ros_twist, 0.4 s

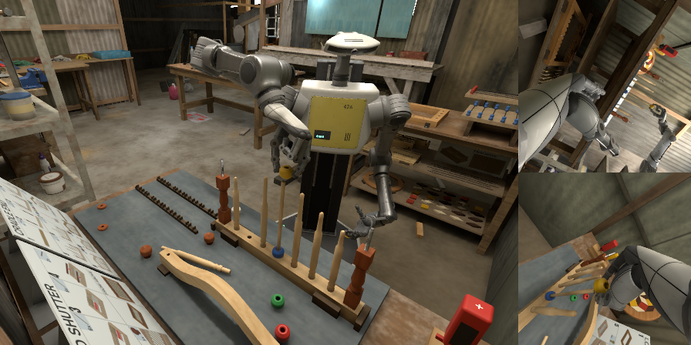R 698 -144 1083, 33 -11 -94, 32 95 1, 16, tips 15 29 134, 16 73 135, 7 49 67, -11 46 60. L 257 138 636, 31 -56 77, -84 22 50, 104, tips 9 10 133, 25 -112 135, 6 -113 135, -11 -113 131. Base. Camera 1272 -102 1395, -86 -16 -49, -19 98 2

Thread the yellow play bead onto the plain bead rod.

right_twist: {linear: {x: 0.010, y: 0.001, z: -0.006}, angular: {x: 0.00, y: 0.00, z: 0.00}}
right_gripper: {position: 0.001}
right_thumb: {thumb_x: 0.000, thumb_y: 0.000, thumb_z: 0.000}
right_index: {index_x: 0.000, index_y: 0.000, index_z: 0.000}
right_middle: {middle_x: 0.000, middle_y: 0.000, middle_z: 0.000}
right_ring: {ring_x: 0.000, ring_y: 0.000, ring_z: 0.000}
left_twist: {linear: {x: 0.006, y: 0.001, z: -0.002}, angular: {x: 0.00, y: 0.01, z: 0.00}}
left_gripper: {position: 0.104}
left_thumb: {thumb_x: 0.000, thumb_y: 0.000, thumb_z: 0.000}
left_index: {index_x: 0.000, index_y: 0.000, index_z: 0.000}
left_middle: {middle_x: 0.000, middle_y: 0.000, middle_z: 0.000}
left_ring: {ring_x: 0.000, ring_y: 0.000, ring_z: 0.000}
cmd_vel: {linear: {x: -0.006, y: -0.002}, angular: {z: -0.009}}
